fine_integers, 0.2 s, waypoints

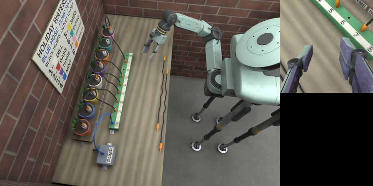R 655 -155 160, 41 48 -77, 76 -65 0, 46. Base. Camera 601 621 1131, 6 -45 -89, -99 -13 0
65540,-15470,16041,-24733,-11327,-8799,4582,0,0,0

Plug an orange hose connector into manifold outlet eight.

63631,-16952,14988,-24780,-13067,-6899,4582,-2,15,6
